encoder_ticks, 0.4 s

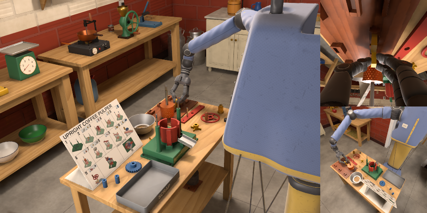R joints 81 61 -116 65 -47 45 -75, 755 -600 67, 4 60 -80, -100 5 0, 7, tips 0 -15 177, 15 14 178, -15 14 178. Torso joints 801. Base. Camera -177 1094 1057, 47 -75 -47, -86 -50 -6
2965,2746,729,2789,1510,2558,1196,7,0,-15,177,15,14,178,-15,14,178,801,0,0,2048

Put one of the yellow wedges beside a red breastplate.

2971,2747,728,2791,1504,2559,1195,0,0,-2,171,15,7,175,-15,4,174,802,0,0,2048
